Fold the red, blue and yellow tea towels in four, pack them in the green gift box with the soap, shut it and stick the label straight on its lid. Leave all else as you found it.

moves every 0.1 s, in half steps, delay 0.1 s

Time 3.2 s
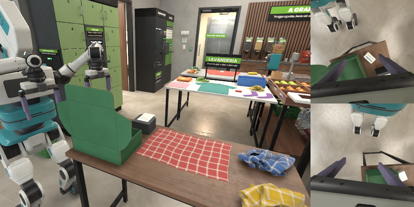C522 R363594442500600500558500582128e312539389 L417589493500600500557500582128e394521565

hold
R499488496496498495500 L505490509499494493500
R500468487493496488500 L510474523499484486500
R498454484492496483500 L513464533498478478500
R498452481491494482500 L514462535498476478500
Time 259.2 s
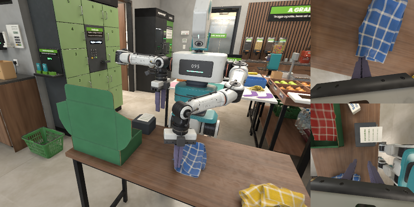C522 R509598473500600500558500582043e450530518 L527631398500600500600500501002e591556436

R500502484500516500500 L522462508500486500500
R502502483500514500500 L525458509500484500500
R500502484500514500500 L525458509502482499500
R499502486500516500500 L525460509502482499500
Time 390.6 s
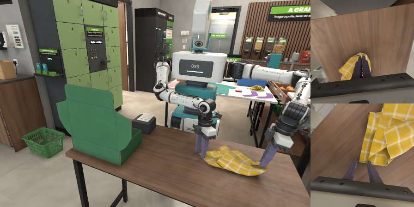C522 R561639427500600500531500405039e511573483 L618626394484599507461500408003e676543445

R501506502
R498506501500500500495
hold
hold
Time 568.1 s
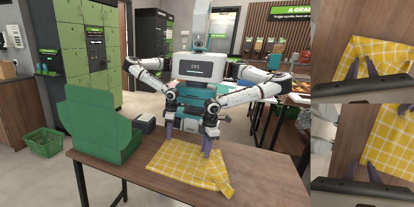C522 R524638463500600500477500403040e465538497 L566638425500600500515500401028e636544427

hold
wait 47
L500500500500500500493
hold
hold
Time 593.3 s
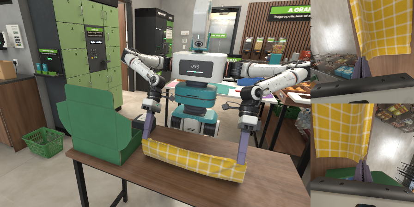C522 R491608413481588457466453419002e463527502 L582608375481588456536547581003e661532435

R510504525 L512504529
R510504525501498502500 L512504529
R508510524500498500500 L510510525
R507514522498500501500 L510514523498500501500e515500509
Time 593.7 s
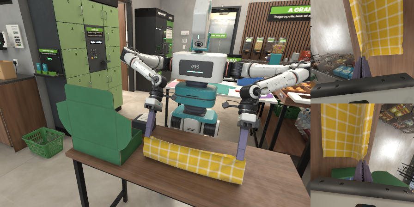C522 R494609420481588457468453418002e461526504 L584609382481588456535548580003e666533438

R510518523497500502500e489516506 L510516523
R510516523497500502500e483536508 L510514523497500502500
R510516523497500502500e477558513 L510516523
R509516521497500502500e479572512 L509516521497498500500
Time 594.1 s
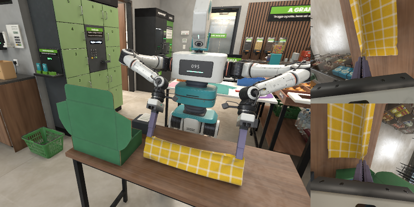C522 R496612424480587455469451419002e459530505 L586612387480587455535549580003e669533440

R509516521497500502500 L510516520496498501500
R509516521496500501500e487566515 L510516523e508504507
R510518523497500502500e488576517 L511518524498500501500e516518510
R507516522497500502500e494562515 L509514521497502502500e521528514
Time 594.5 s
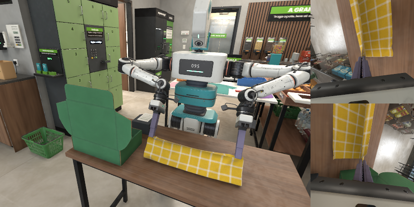C522 R498616429480586453469448420002e455544508 L589616392480586453534551579003e671535441

R508514519497500502500e497552515 L510518520496500501500e518528514
R508518519497502502500e498550514 L509520518496500501500
R508522519497502502500e498546514 L508520519
R508522519496500501500e503542513 L509518518497500502500
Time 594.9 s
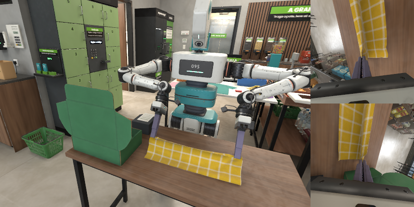C522 R500619434478584451470446421002e454557511 L590620396478584450534554577003e675540444

R509520518496500501500e502544516 L509520518
R508518519497500502500e504542515 L509520518497500500500e512522509
R506520518497500502500e504538515 L509520518496500501500
R506520518497500502500e505538516 L509520518
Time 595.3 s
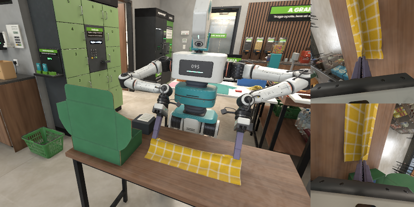C522 R502624438478583448470444423002e454566515 L592624400478583449533556576003e678544446

R508520519497500502500e505534516 L508520519497500502500
R508520519497500502500e505534516 L508520519496500501500e509522511
R507518515e505528513 L508516517
R507514512498500501500e504522512 L507514512
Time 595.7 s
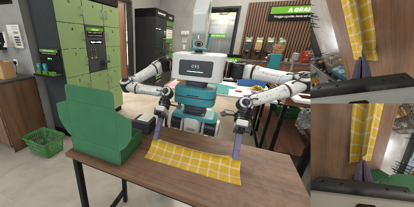C522 R503628442477581446471442424002e455574518 L594628405476581446533559574003e680547448

R506514511e504520512 L506514511e505512506
R504514512e505522513 L506514511498500501500e507520509
R504512512498500501500e505522513 L506514511e509520511
R503514510e505522513 L504514512e507518509
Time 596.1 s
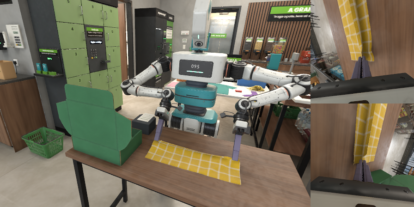C522 R505632445476581446471441425002e457579521 L595632407476581446532559574003e681550449

R504514512e505522513 L506512511e507518509
R506512511e504518512 L505512509e509516508
L504508505
R501502502 L501502502
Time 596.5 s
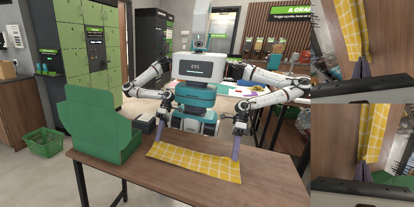C522 R506634447476580445472440425002e458584524 L596634410476580446532559574003e683554452

hold
hold
R498500501500500500510e502506506 L501498502500500500507
R498498501500500500517e505512509 L501498502499500498517
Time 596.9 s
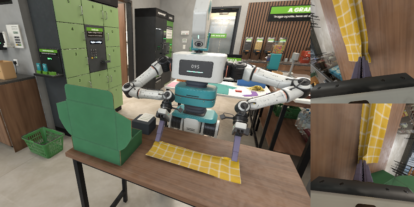C522 R506635447476580445472440425002e458584524 L596635410476580445532560574003e683555452

R500498503e505512506 L501498502
R501498502501498502515e507512505 L500498503502502499518
R502498503503498500500e507512505 L501498504502502499500
R504500505503498500500e507512505 L501500504502502499500
